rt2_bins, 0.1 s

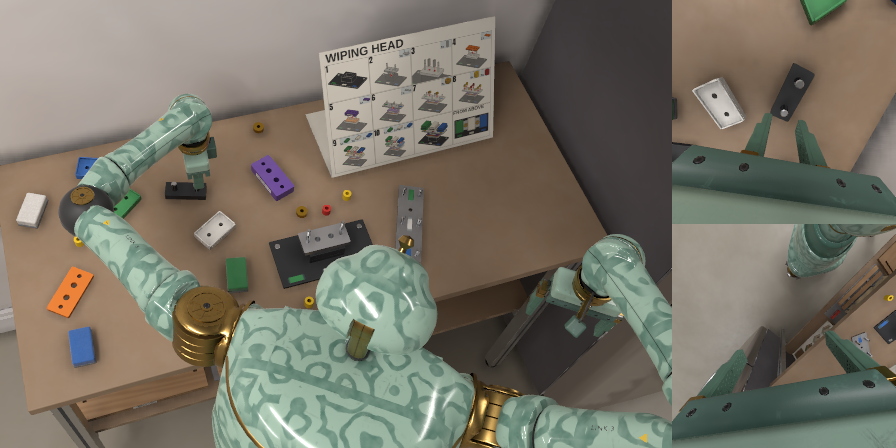R 300 -323 307, 0 0 -100, 0 100 0, 110. L 486 447 69, 0 -1 -100, 85 53 0, 34. Base. Camera -357 3 1506, 50 7 -86, 30 -95 9

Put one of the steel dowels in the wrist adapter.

0 128 128 128 128 128 128 0 127 129 121 129 127 127 177 128 128 128
